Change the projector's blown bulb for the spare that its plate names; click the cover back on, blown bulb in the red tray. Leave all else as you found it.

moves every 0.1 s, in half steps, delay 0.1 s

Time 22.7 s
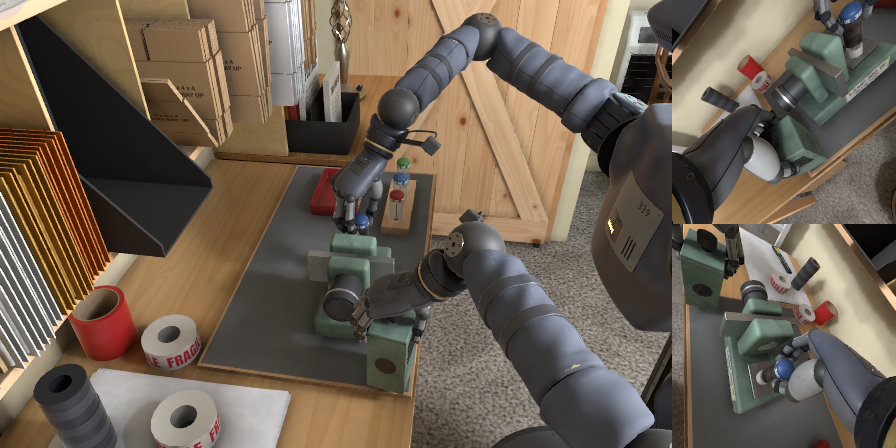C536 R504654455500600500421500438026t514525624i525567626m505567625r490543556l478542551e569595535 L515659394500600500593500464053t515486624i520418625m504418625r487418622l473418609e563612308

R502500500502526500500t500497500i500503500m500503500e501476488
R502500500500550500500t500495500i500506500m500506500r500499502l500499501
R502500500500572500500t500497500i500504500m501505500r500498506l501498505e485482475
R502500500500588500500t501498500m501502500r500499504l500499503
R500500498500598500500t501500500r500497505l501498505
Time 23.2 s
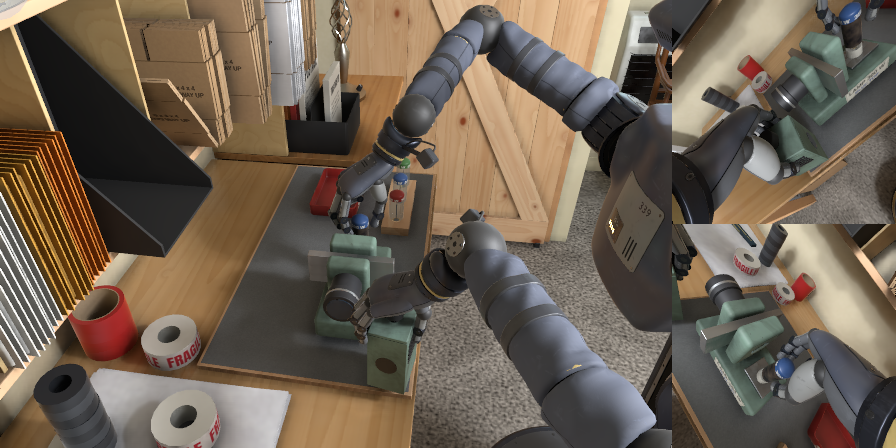C536 R505654455500600500402500478037t514521624i524573626m506573626r490541559l478540554e568590531 L516659394500600500593500464053t515486624i520418625m504418625r487418622l472418609e563612308

R498500498500604500500r500498504l500500503
R498498498500608500500
R500498500502608498500r500500502l500500502
R502500500502608498500r500500502e466482398
R502502500500608498500r500501502
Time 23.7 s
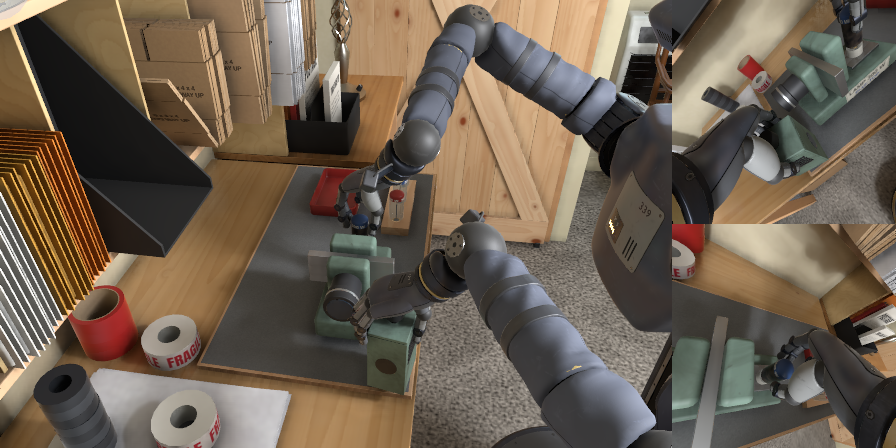C536 R504654455500600500429500570037t515521624i524573626m506572625r490539564l478540558e558584510 L516659394500600500593500464053t515486624i520418625m504418625r487418622l472418609e563612308

R502500498500608500500l501500501
R502500498502608500500e472524426 Ll501503500
R500500500502598498500
R500500500500580498500l500499501
R500500502500554500500
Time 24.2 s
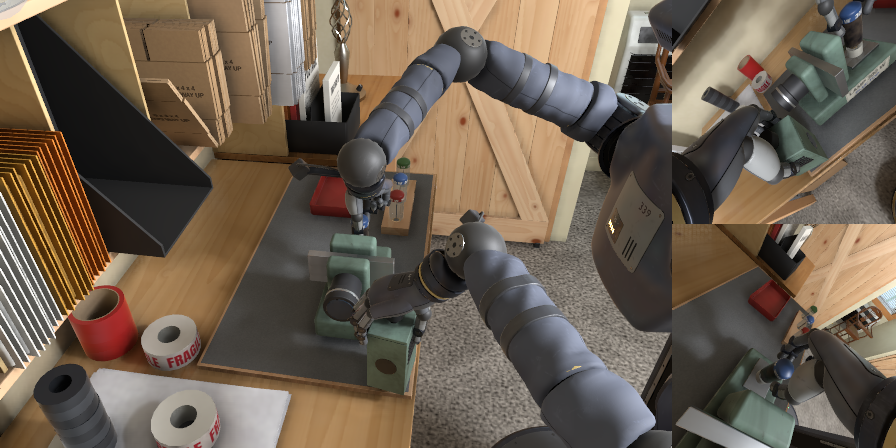C536 R504654455500600500519500598037t515521624i524573626m506572625r490540566l479540559e550588489 L515659394500600500593500464053t515486624i520418625m504418625r487418622l472419609e563612308

R502500502
R502500500500504500500
R502500500
Rt500505500i500493499m500495500
hold
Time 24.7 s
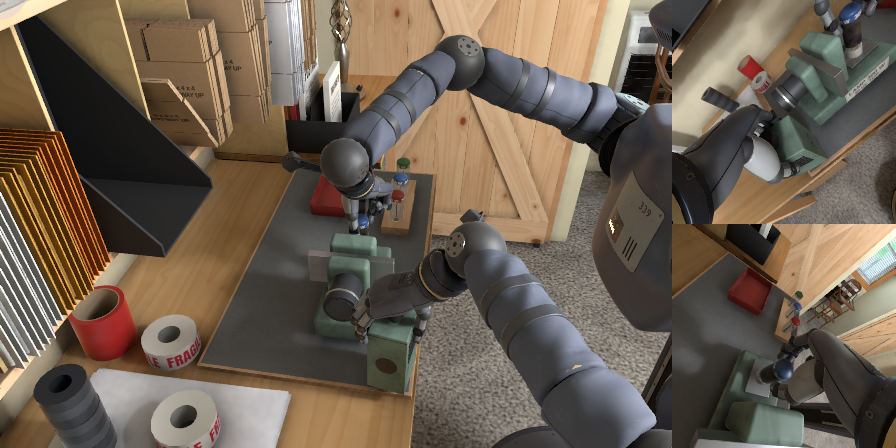C536 R505654455500600500536500593036t515521624i524573626m506572625r490540566l479539560e549590486 L516659394500600500593500464053t515486624i520418625m504418625r487418622l472419609e563612308

Ri500493500m500495500
Rt500501500i500498500m500494500
Rt500499500i499500500m500495500
Rm500494500
Rt501507499i499495499m500497499l500500499
Rt502520495i499489497m500493496r500500497l501500498
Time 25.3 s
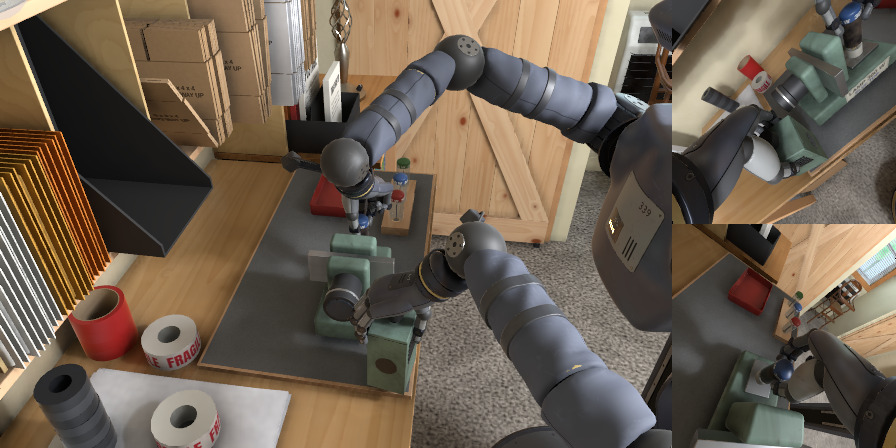C536 R504654455500600500536500593028t515523624i523567626m506565626r490540566l479539560e549590487 L516659394500600500593500464053t515486624i520418625m504418625r487418622l472419609e563612308

Rt502520495m500493496l501500497
Rt502521494i499489497m500491496r500500497
R500500500500484500500t502522494i498488497r500500497l501501497
R500498500500454500500m499490496r500500497
R500498500498426500500t502521494l501500498e518468531
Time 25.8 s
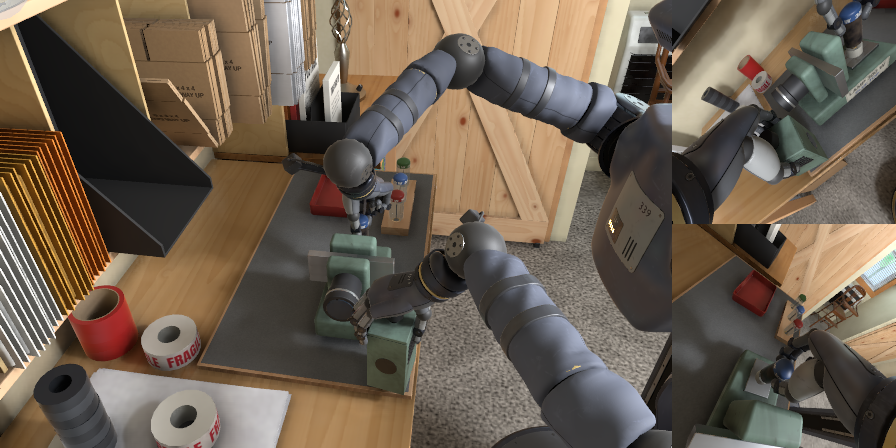C536 R504654455500600500526499597024t515526624i524566625m506565625r490540562l479539556e549590487 L516659394500600500593500464053t515486624i520418625m504418625r487418622l472419609e563612308

R500500500498406500500t502521493r500500497l500500498
R500500500500396500500t502523492i499486495m500489495l500500498
R500498500500394500500t502526491i498485495m500488495r500501497l500500498
R500500500500394500500t503528490i498483495m500486494l500501498 Lt502445476l501504501
R500498498498394500500t503529490r500501498
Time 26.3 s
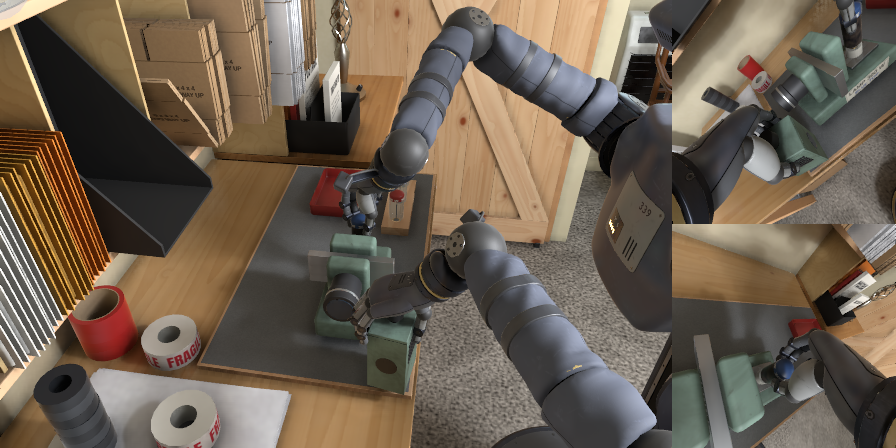C536 R504654455500600500438500578023t515527624i524566625m506564625r490540558l479540553e555583501 L516659394500600500593500464053t515486624i520418625m504418625r487418622l472419609e563612308

R502498498498394500500t503529489i498483495e541508593
R502500498500392500500r499501499l500501499 Ll502502500
R502500498500396500500
R502500498500404500500
R504500498500412498500r500502499
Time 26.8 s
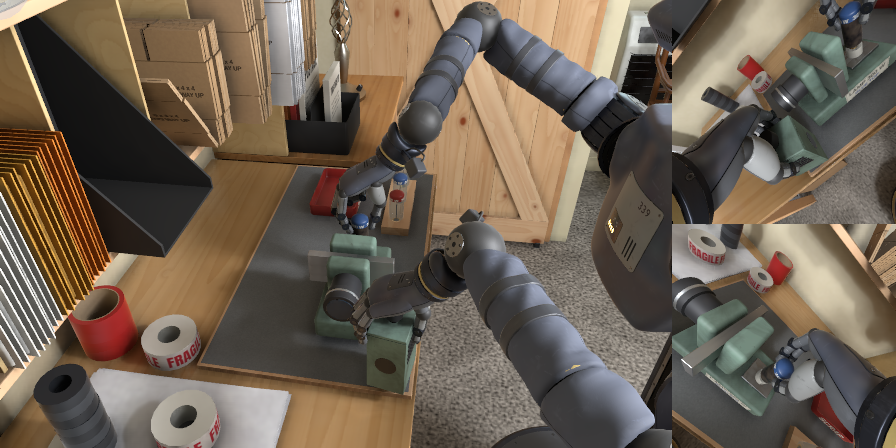C536 R504654455500600501401500489023t515527624i524566626m506565625r490541557l478541551e566587526 L515659394500600500593500464053t515486624i520418625m504418625r487418622l473418609e563612308

R504500498498420498500
R502500498498432500500e509530525
R504498498498460500500
hold
hold
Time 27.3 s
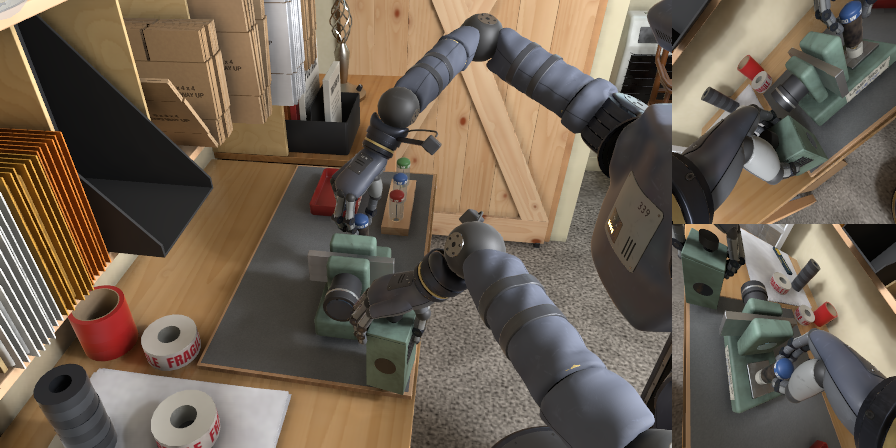C536 R504653455499600500423499436023t514527624i524566626m506565625r490543556l478541551e570596536 L515659394500600500593500464053t515486624i520418625m504418625r487418622l473418609e563612308

Rt504527490m500486494
R504500498500504498500t502513497i499492498m500493498
R504500498500508498500t500499500i500501500m499500500
R504500498502508498500t500498500i500502500m500502500
R504500498502512498500t500498500i500503500m500503500
R502500498500534498500t501497500i500503500m500503500 Lt503445476l500503500
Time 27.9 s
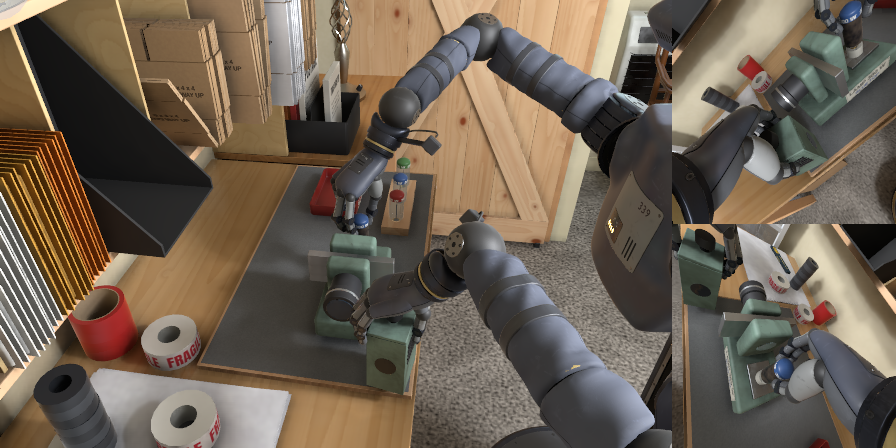C536 R504653455499600500421499439027t514525624i524568626m505567626r490543556l478541551e570595535 L515659394500600500593500464053t515486624i520418625m504418625r487418622l473418609e563612308

R502500500500558498500t501495500i500505500m500505500r500498502l500499502
R502500500500578498500t501497500m501505499r500499504l500499503e480482469
R500500498500592500500i500502499m501503499r500498507l501497504
R498502498500600500500l501499505
R498500500502606500500r500500504 Ll501504500
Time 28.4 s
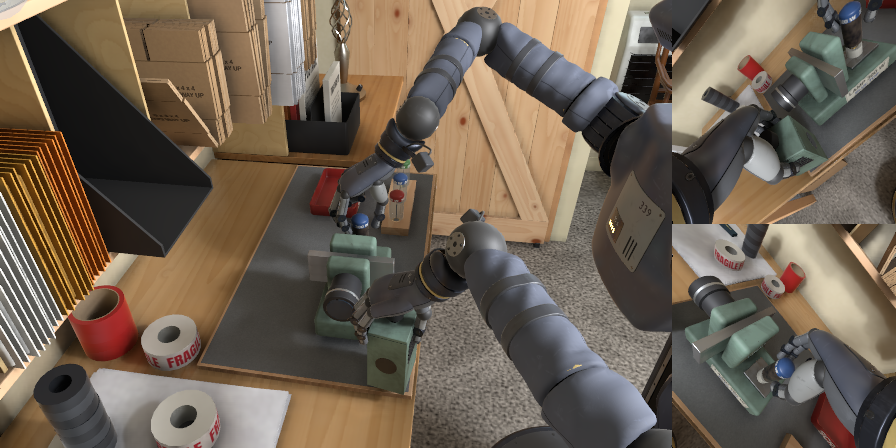C536 R505654455500600499400500493037t515521624i524573626m506573625r490541560l478540554e566590528 L516659394500600500593500464053t515486624i520418625m504418625r487418622l472419609e563612308

R500498500502608500500m500499500r500500502l500500503
R500500498502608498500r500500502e464476400
R500500500500608498500l500500502
R502498500502608500500r500500502e469502410
R502500500502608498500r500499501 Ll502504501
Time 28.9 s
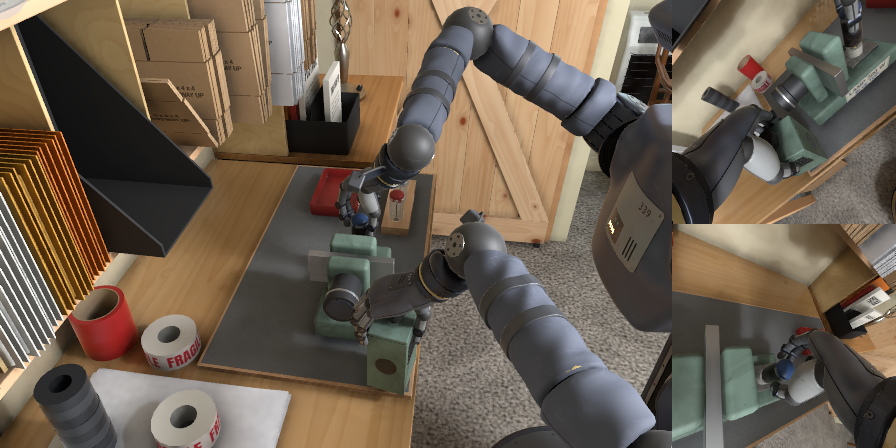C536 R504653455500600499442500581036t515521624i524573625m506572625r490541565l478539558e555584504 L516659394500600500593500464053t515486624i520418625m504418625r487418622l471419609e563612308

R500502500500608498500
R500502500500594500500
R500500500500574500500 Ll502502500
R502500500500544500500
hold
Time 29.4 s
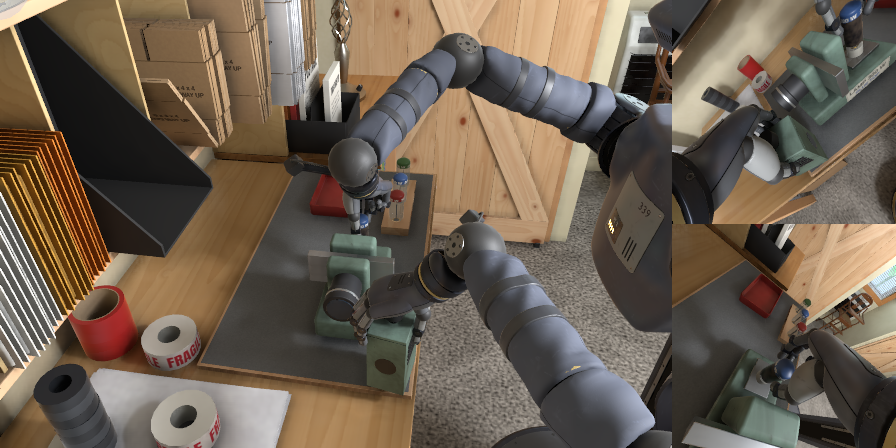C536 R504653455500600500530500596036t515521624i524573625m506572625r490540566l478539559e549591488 L515659394500600500593500464053t515486624i520418625m504418625r487418622l472419610e563612308

hold
Rt500502500i499499500m500498500
Rt500504500i499496500m500495500
Rt500504500
Rt500504500i500496500m500495500
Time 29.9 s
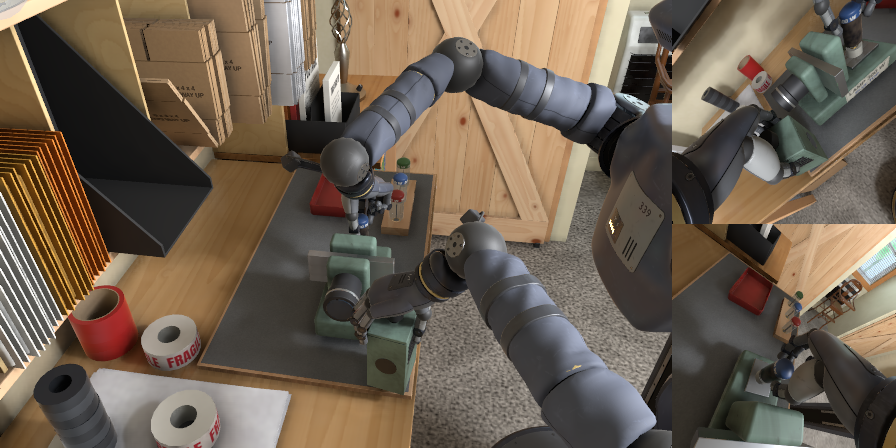C536 R504654455500600500536500593033t515523624i524572625m506570625r490540566l478539559e548591487 L516659394500600500593500464053t515486624i520418625m504418625r487418622l472418609e563612308

Rt500504500i500496500m500495500
Rt500499500m500500501
Rt500502499i500499500m500499499
Rt501512497i500496499m500495497r500501498l501500499
Rt502521494i499492498m500490496r500500497l501500497
hold
R500498502500498500500t502520495i499491498m499490497r500500497
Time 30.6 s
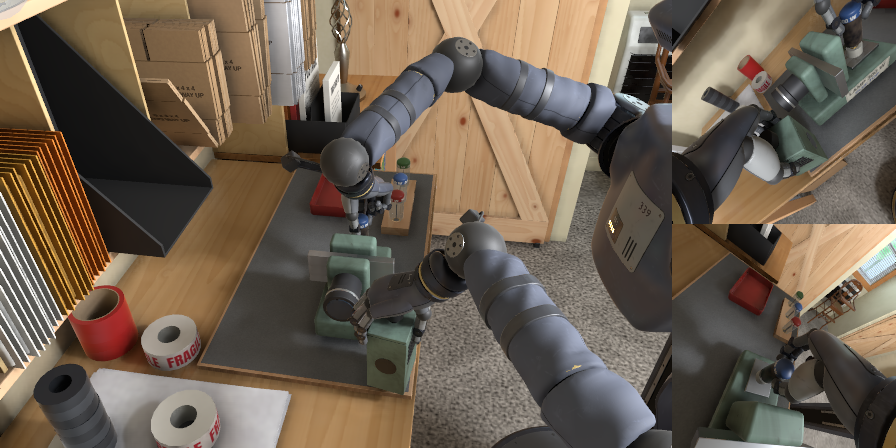C536 R504654455500600500535500594025t515526624i524567625m506566625r490540564l479539558e548591487 L515659394500600500593500464053t515486624i520418625m504418625r487418622l472418609e563612308

R500498502500476500500i499490497r500500497l501500498e508484506
R500498502500446500500t502520494m499490496l501501498
R500498502500420500500t502521494m500489496r500500497l500501498
R500498502500402500500l500500498
R500498502500394500500t502522493i498489497r500501497l500500498
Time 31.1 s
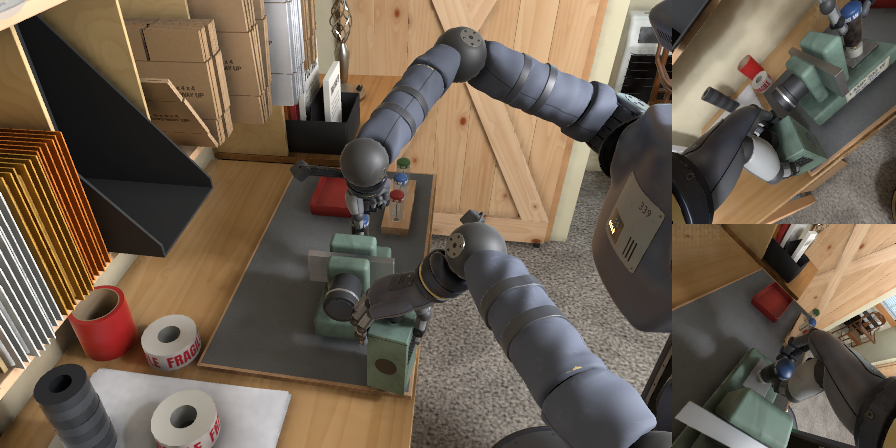C536 R504653455500600500498500600024t515527624i524567625m506565625r490540560l479540555e551587492 L516659394500600500593500464053t515486624i520418625m504418625r487418622l472418609e563612308

R500498500498394500500l500501498
R500498500498394500500l500501498e535490584
R500498500500394500500
R500498498500394500500r499501499l500501499
R500500498500394500500
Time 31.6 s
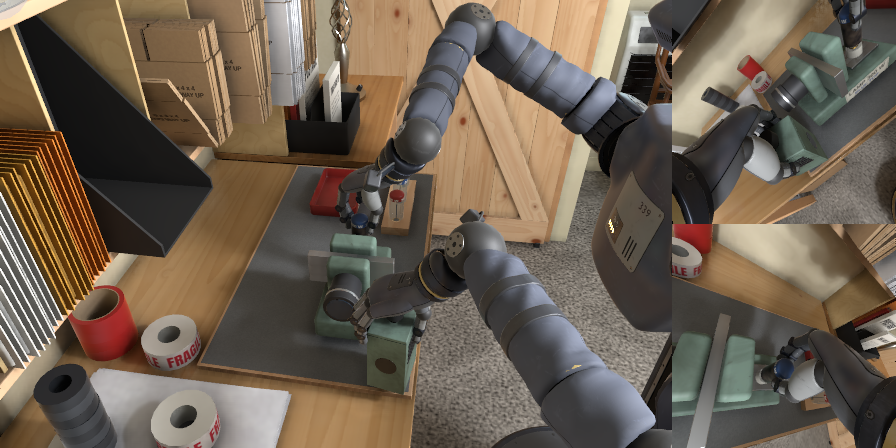C536 R504653455500600500414500551024t515527624i523567625m506565625r490541557l479541552e559584513 L516659394500600500593500464053t515486624i520418625m504418625r487418622l472418609e563612308

R502500498498398500500e539530580
R502498498498406500500r500501499
R502498498500412500500
R502498496500420500500
R502498498498442500500t501513497i499494499m500494498
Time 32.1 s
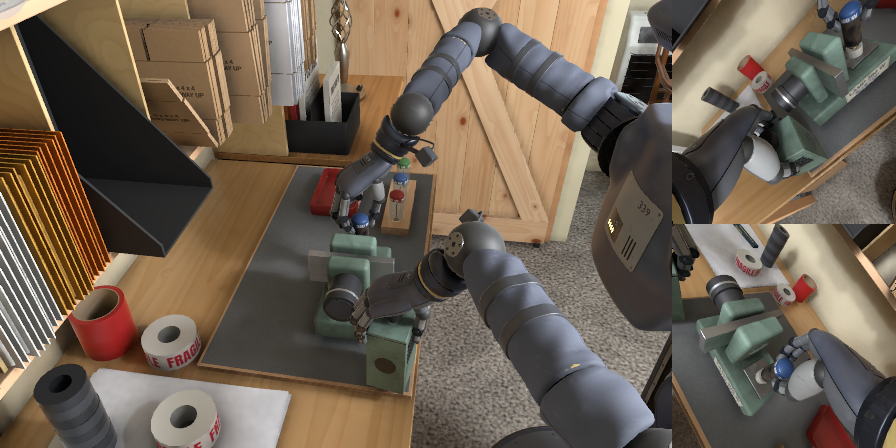C536 R504653455500600501408501460024t515527624i523567625m506565625r490542556l478542551e568593533 L515659394500600500593500464053t515486624i520418625m504418625r487418622l472418609e563612308

Rt500501500i500499500m500499500
R502498496500498500500t500499500i500501500m500501500
R502500496500506500500t500498500i500503500m500503500
R504500498500518500500t500497500i500504500m500504500
R502500500502542500500
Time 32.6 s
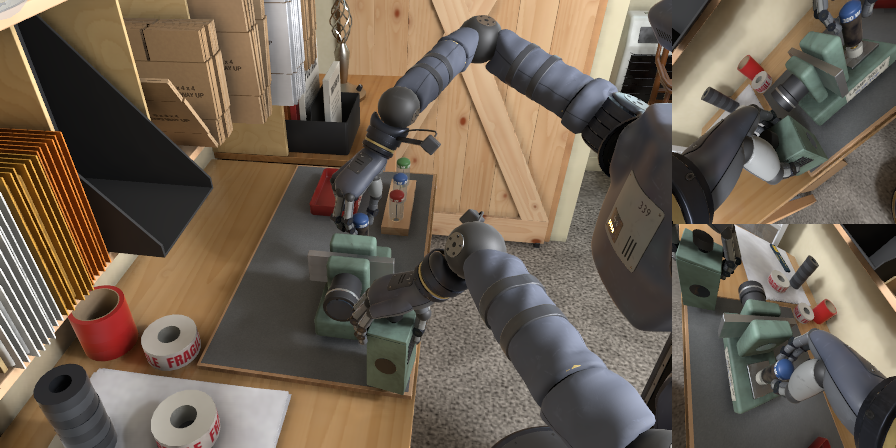C536 R504653455500600500420500440028t515524624i523568625m506567626r490542556l478542551e569597535 L515659394500600500593500464053t515486624i520418625m504418625r487418622l472418609e563612308

R500500500502566500500i500501500m500503500
R500500500500584500500r500498502l500499502e476480463
R500500498500596500500t500499500r500499504l501498503
R500500498500602500500i500501500l501498505
R500500500502606500500r500499506l500499504
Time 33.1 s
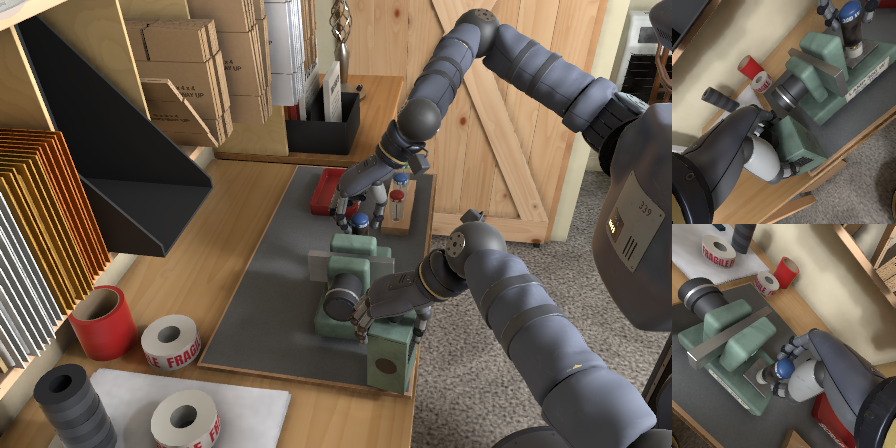C536 R504653455500600499401500511034t515522624i523571625m506572626r490541559l478540553e562589523 L516659394500600500593500464053t515486624i520418625m504418625r487418622l472418609e563612308

R500500500502608500500m501501500e460474401
R500500500502608500500r500499505l500500502e466476398
R500498500500608498500r500500502
R502498500500608498500r500500502l501500502
R502502500500608498500
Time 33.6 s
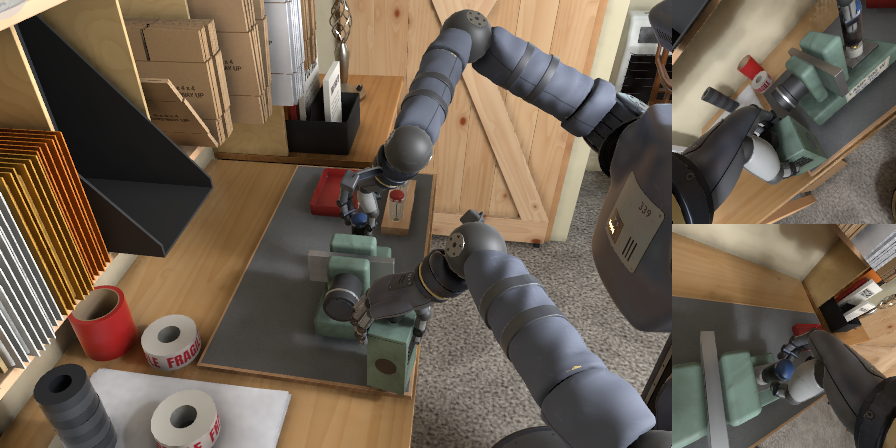C536 R504653455500600499449500586036t515522624i524572625m507573626r490540565l478539557e554585502 L516659394500600500593500464053t515486624i520418625m504418625r487418622l472418609e563612308

R500502500500602500500e480518435
R500500500502586500500l500500501
R502498500502564500500
R502500502500532500500e495506486
hold
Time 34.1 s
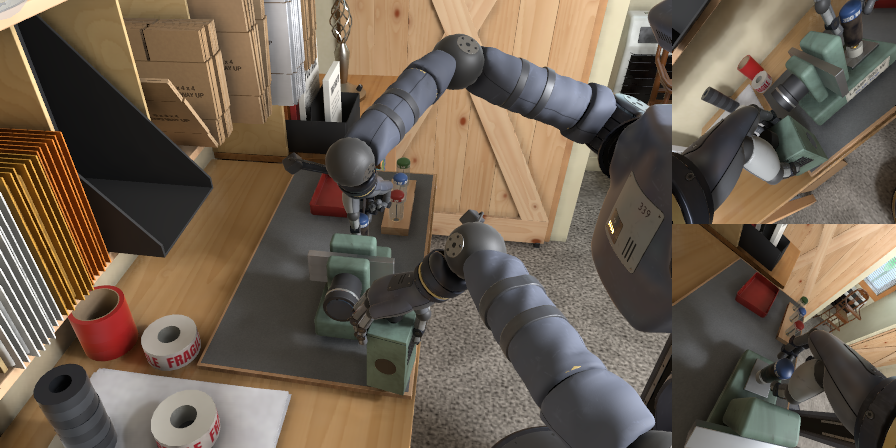C536 R504653455500600501532500595036t515522624i524572625m507573626r490540566l479539559e549591487 L515659394500600500593500464053t515486624i520418625m504418625r487418622l472418609e563612308

hold
Lt504445476l500503500
Rt500505500i500495500m500494500
hold
Rt500505500i500495500m500494500 Ll501504500
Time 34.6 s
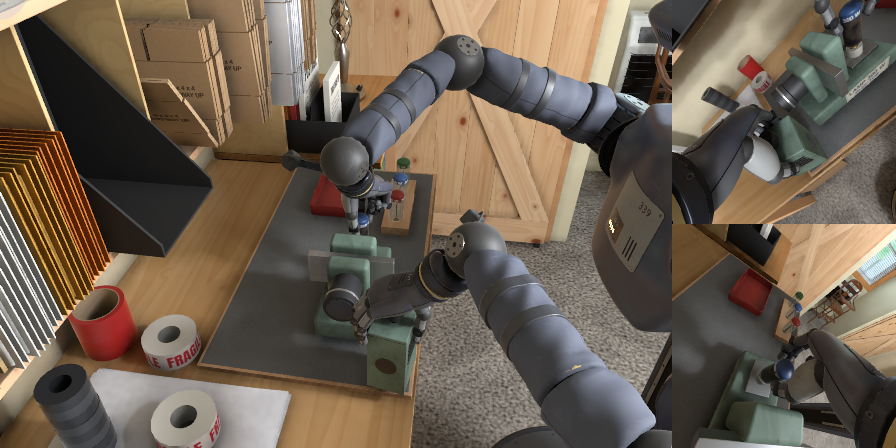C536 R504653455500600500535500594031t515524624i524570626m507570626r490540566l478539559e549590487 L516659394500600500593500464053t515486624i520418625m504418625r487418622l471419609e563612308

Rt500499500i500495500m500494500
Rt500503499i500498499m500498499
Rt501513497i499495498m499495497r500501498l500500499
Rt502523494i499492498m499492496r500500497l501500497 Ll502504500
Rt503526492i499489497m499489496
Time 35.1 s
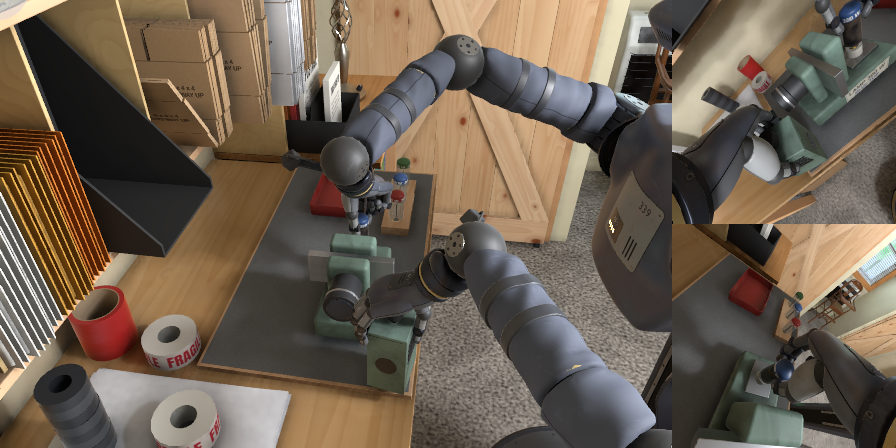C536 R504653455500600500535500594026t515525624i523567625m506566625r490540565l478539559e549590487 L516659394500600500593500464053t515486624i520418625m504418625r487418622l471419609e563612308

R502498500500492500500r500500497
R502498500500464500500i498488496m500488495r500500497l501500498
R502498502500434500500t502523492l500500498
R500498502500412500500r500500497l500500498
R500498502500398500500m500489496l500500498
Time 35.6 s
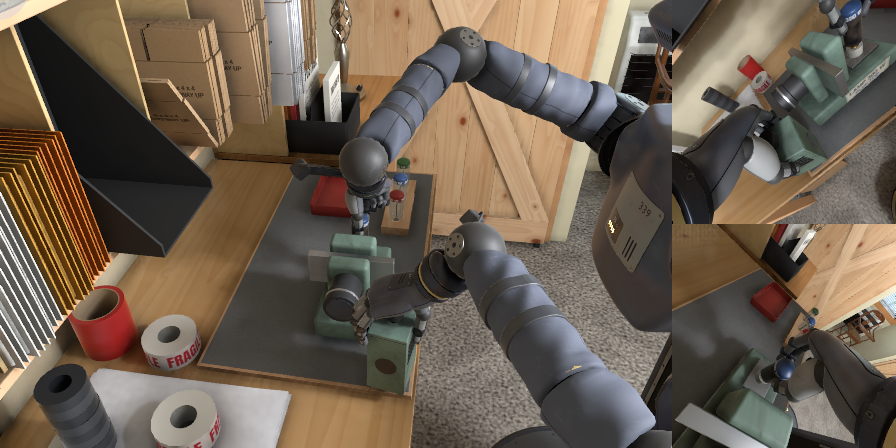C536 R504653455500600500500500600024t516527624i524567625m506566625r490540561l479540555e550588490 L515659394500600500593500464053t515486624i520418625m504418625r487418621l471420609e563612308

R500498500498394500500e530474570 Lr500508499l503504501
R500498500498394500500r500501497l500501498
R500498500500394500500
R500498500500394500500 Ll502502500
R500498498500392500500t501524493r499501499l500501499
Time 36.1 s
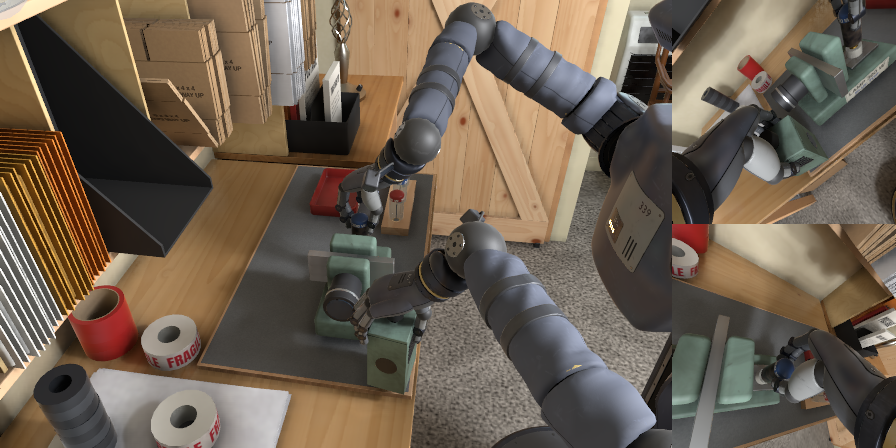C536 R504653455500600500415500552024t515527624i524567625m506566625r490541557l479540552e558583510 L516659394500600500593500464053t515486624i520418625m504418625r487418621l472419610e563612308

R502498498500394500500e541528587
R502498498498402500500
R502498498498410500500r500502499l500501499
R502498498500416500500
R502498498500424500500t501520493i499489497m499490496
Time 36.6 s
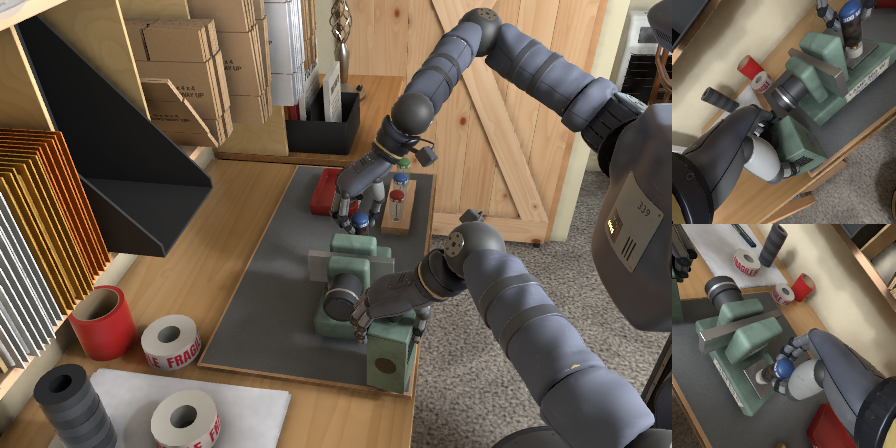C536 R504653455500600500407500462024t515527624i524567625m506566625r490542556l478542551e568592532 L515659394500600500593500464053t515486624i520418625m504418625r487418621l473419609e563612308

R502498498498454500500t500509498i500496499m500496499r500499500
Rt500499500i500501500m500501500l500499501e502500502
R502498498500502500500t500498500i500502500m501502500
R502500498502510500500t500497500i499503500m500503500
R502500498502528500500t501497500i500504500m500504500
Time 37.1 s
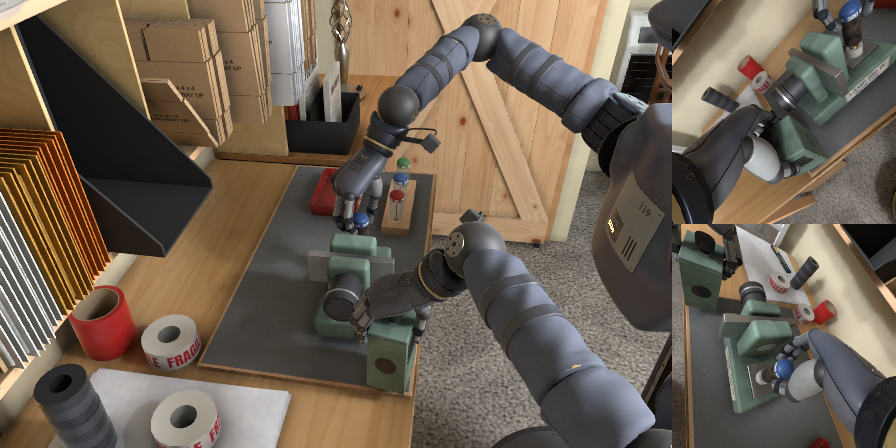C536 R504653455500600500420500440029t514524625i524568625m506568626r490542556l478541551e569596535 L515659394500600500593500464053t515486624i520418625m504418625r487418621l473419609e563612308

R502500500500552500500t501496500i500504500m500505500r500499502l501500501
R500500502500574500500i500502500m500503500r500499506l500500503e483486475
R500500500500590500500t500499500r500499505l501499503
R500500498500600500500l501497504
R498500498502604500500r500500502l501498504
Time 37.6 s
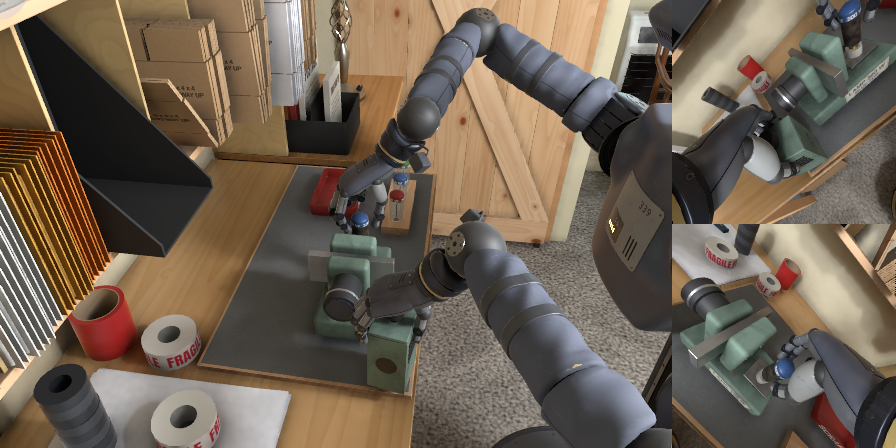C536 R504653455501600499400501499037t515521624i524572625m506573626r490540561l478541554e566591529 L516659394500600500593500464053t515486624i520418625m504418625r487418621l473419609e563612308

R498498498502608500500r500500502
R500500500502608500500r500500502e462474400
R502500500502608500500r500500502l500500502
R502498500502608500500r500500502
R502500500500608498500r500500502e471514418
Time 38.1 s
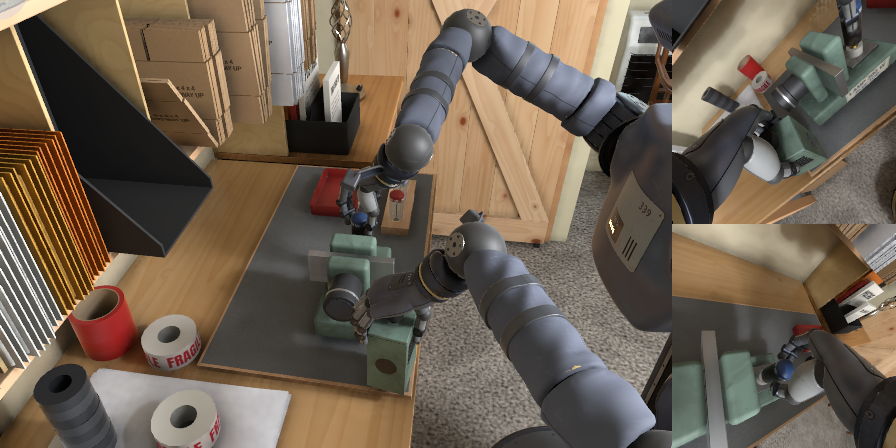C536 R504653455499600500447500585036t515521625i524572625m506573626r490540564l478539559e555585505 L516659394500600500593500464053t515486624i520418625m504418625r487418621l473419609e563612308

R500502500500608498500
R500502500500596498500e481518441
R502500500500578500500
R502498502500550500500 Lt502445476r501508499l500503500
R502500502500520500500
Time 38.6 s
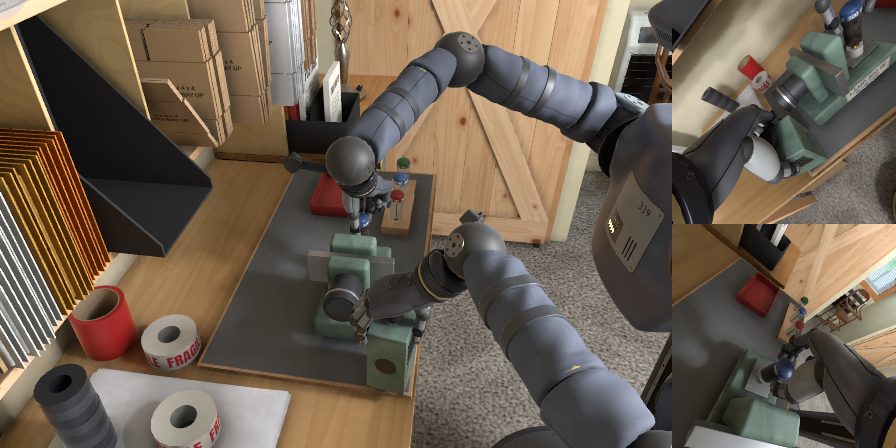C536 R504653455500600500531500595036t515521625i524572625m506573626r490540566l478539559e549589488 L515659394500600500593500464053t515486624i520418625m504418625r487418621l473419609e563612308

hold
Rt500501500m500498500 Ll502504500
Rt500506500i500496501m500494500
hold
Rt500505500i500495500m500494500
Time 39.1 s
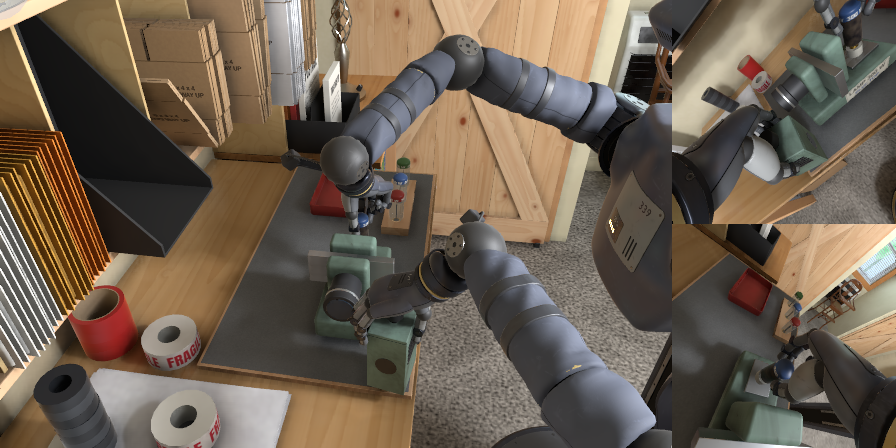C536 R504653455500600500536500593031t515524625i524571626m506569626r490540566l478539559e549590487 L516659394500600500593500464053t515486624i520418625m504418625r487418621l472419609e563612308

Rt500500499i500493500m500494500
Ri500493499m500499499
Rt500508498i500496499m500497498
Rt501519496i499494498m500494497r500500498l501501498
Rt502525493i499492497m500491496r500500497
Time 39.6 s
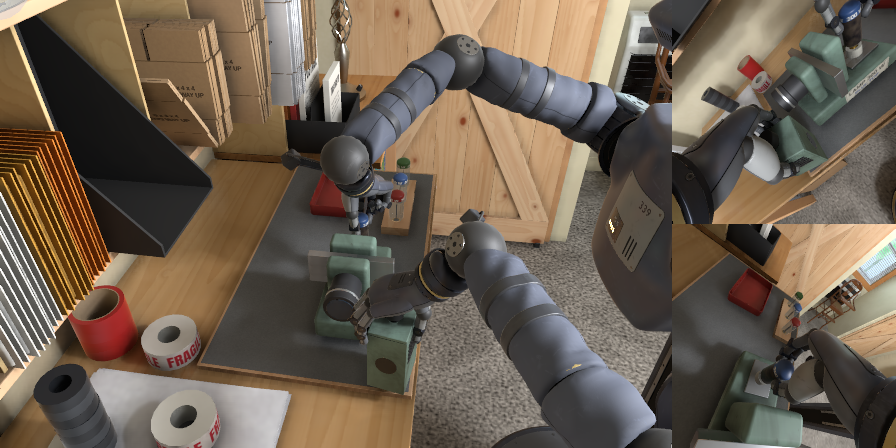C536 R504653455500600500535500593026t515524624i524566626m506566625r490540566l478539559e549590487 L516659394500600500593500464053t515486624i520418625m504418625r487418621l472419609e563612308

R500498500500480500500t502519495i499492497m500492497l501501497
R500498502500450500500r500500497
R500496502500424500500i498491497r500500497l500500498
R500496502500406500500t502518495m499491497l500500498e523468547
R500496500500396500500t502519495i498490498m499490497r500500497l500500498
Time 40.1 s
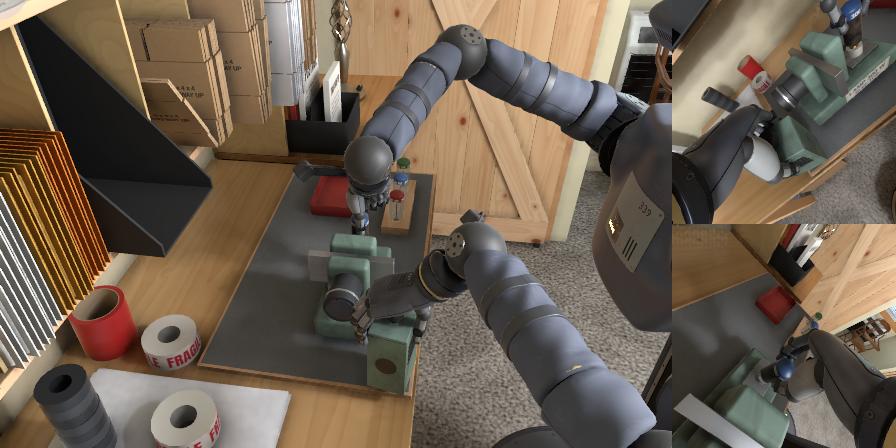C536 R504653455501600500492500600025t515527624i524567625m507566625r490540561l479540556e550587491 L516659394500600500593500464053t515486624i520418625m504418625r487418621l472419609e563612308

R500496500500394502500t502522493i499489497m499489496l500501498
R500496500498394500500t503524492i499487496m500488495r500501497l500501498
R500496500500394500500l500501498e537500590
R500494500500392500500r500501498l500501498
R500494498500392500500m500489496r500501498
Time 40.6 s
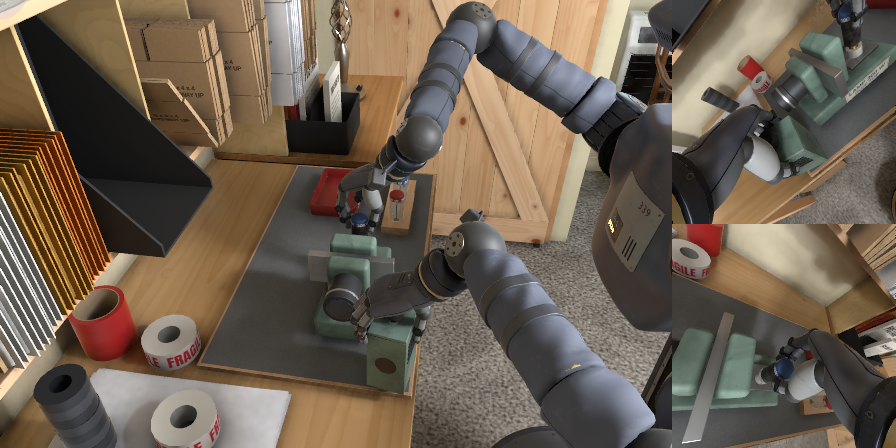C536 R504653455500600500411500545024t515527624i524566625m506566625r490541558l478541552e559583512 L515659394500600500593500464053t515486624i520418625m504418625r487418621l472419609e563612308

R502494498498398500500e539530580
R502494498498406500500
R502494496498412502500
R502492496498418502500
R502494498500434502500
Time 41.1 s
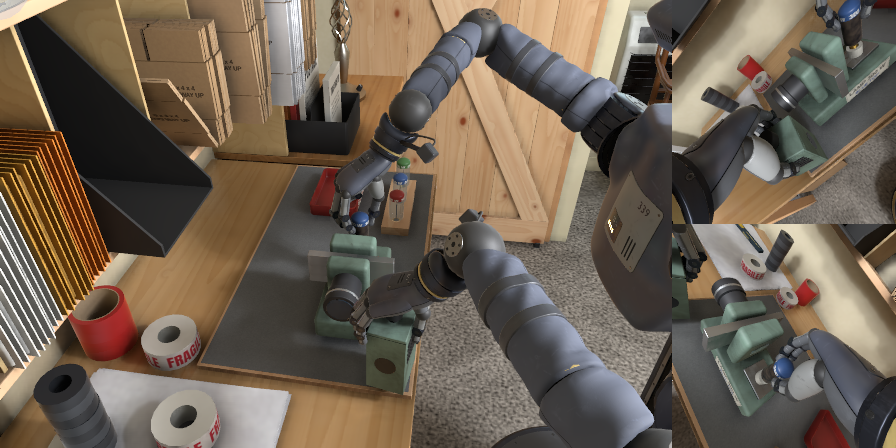C536 R504652455500600500410500456024t515527624i525567625m507566625r490542556l478542551e568592533 L515659394500600500593500464053t515486624i520418625m504418625r487418621l472419609e563612308

R500500500500464500500
Ll503504500
hold
hold
hold
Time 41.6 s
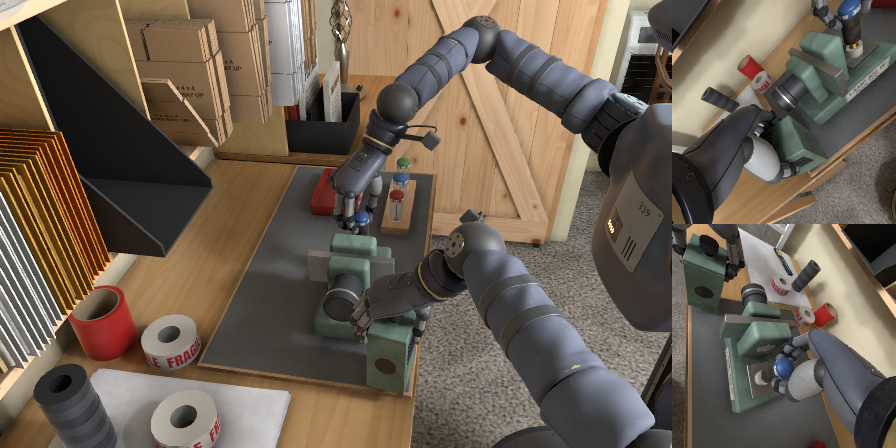C536 R504652455500600500423500437024t515527624i525567625m507566625r490542556l478542551e569597536 L515659394500600500593500464053t515486624i520418625m504418625r487418621l473419609e563612308

hold
R502500500
hold
R502500500
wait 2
R502482500
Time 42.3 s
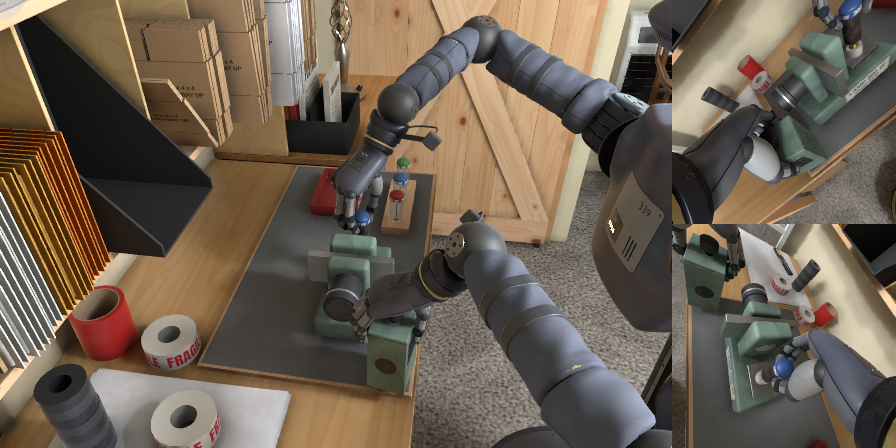C536 R504652455500600500422500437024t515527624i525567625m507566625r490542556l478542551e569597536 L516659394500600500593500464053t515486624i520418625m504418625r487418621l473419609e563612308

R502464502
R499456516496506500500e518484509
R496458532490514499500e527492522 Lr500508499l501505501
R495480550482520499500e536510536
R492504562478526499500
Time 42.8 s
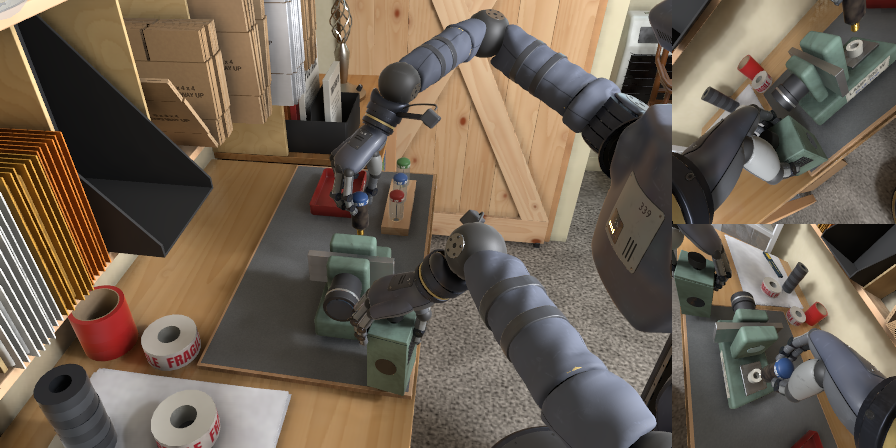C536 R504643459500600495418497443024t515527624i525567625m507566625r490542556l478542551e573595538 L516659394500600500593500464053t515486624i520418625m504418625r487418621l472419609e563612308

R492516568478528499500 Lt503445476l502503500
R492518566478528499500
R492518564478528499500
R492516564480528499500
R494516566480528499500
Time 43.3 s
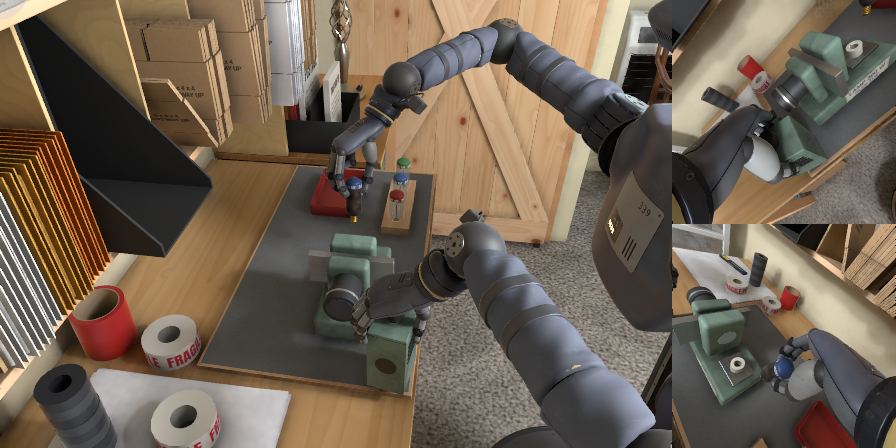C536 R501647477497596474406488468024t515527624i525567625m507566625r490542556l478542551e585603550 L515659394500600500593500464053t515486624i520418625m504418625r487418621l472419609e563612308

R494516566478528499500
R492518566478526499500
R492518564478526499500e539520518
R494516564478528499500e539518516
R494514564478528499500e537516514
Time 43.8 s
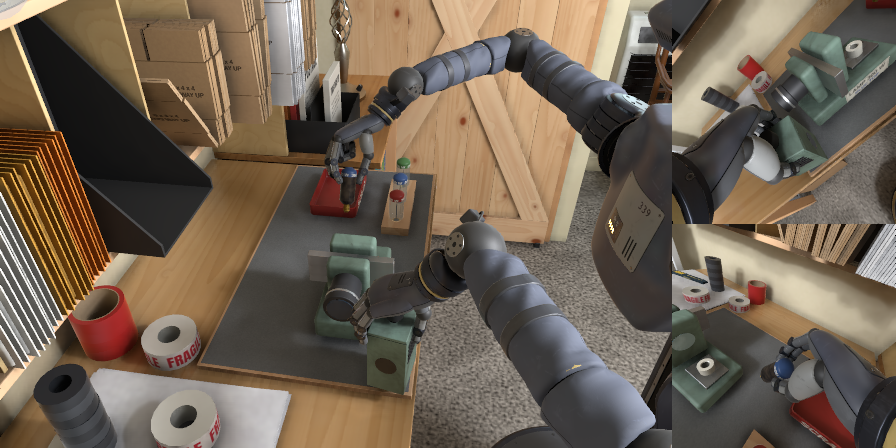C536 R499651494489589456401486497024t515527624i525567625m507566625r490542556l478542551e597611557 L515659394500600500593500464053t515486624i520418625m504418625r487418621l472419609e563612308

R494516564478528499500e533520512
R494518564478528499500e531518510
R494518564478528499500
R492516564480528499500
R494518564480528499500
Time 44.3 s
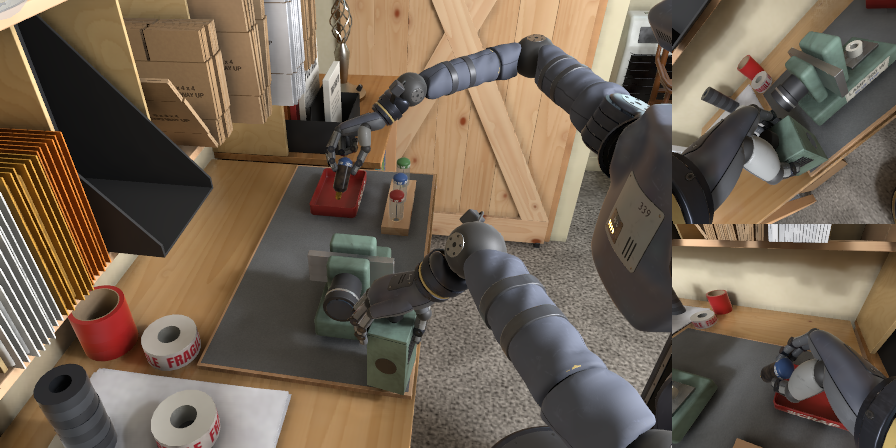C536 R497656512476578442404490526024t515527624i525567625m507566625r490542556l478542551e607616560 L516659394500600500593500464053t515486624i520418625m504418625r487418621l472419609e563612308

R494518564478528499500
R495516560478526499500
R495516556482526499500
R498512542486520499500
R498508528490512499500
